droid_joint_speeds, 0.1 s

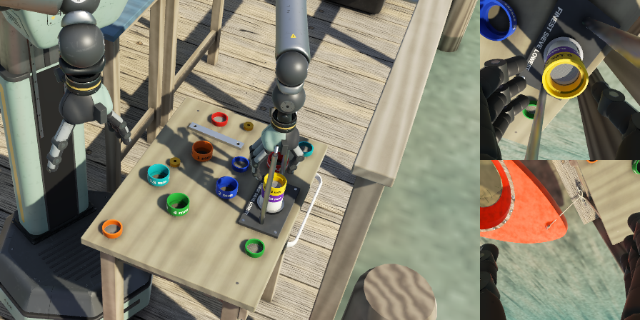R joints -39 141 55 108 -79 36 60, 497 -244 432, 0 0 -100, 0 100 0, 126, tips 0 -75 145, 23 74 147, 0 74 147, -23 74 147. L joints 94 36 -115 86 -68 4 13, 575 245 137, 1 0 -100, 60 80 1, 67, tips 0 42 145, 23 -41 147, 0 -43 147, -23 -41 147. Torso joints 791. Base. Camera 1297 -751 1334, -46 55 -70, 69 72 11

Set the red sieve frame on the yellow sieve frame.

[-0.01, 0.00, 0.00, -0.01, 0.00, 0.00, -0.01, 0.00, 0.000, 0.000, 0.000, 0.000, 0.000, 0.000, 0.000, 0.000, 0.000, 0.000, 0.000, 0.000, 0.01, 0.16, 0.07, 0.68, -0.06, -0.25, 0.25, 0.36, 0.000, 0.000, 0.000, 0.000, 0.000, 0.000, 0.000, 0.000, 0.000, 0.000, 0.000, 0.000, 0.000, 0.000, 0.000, 0.00]
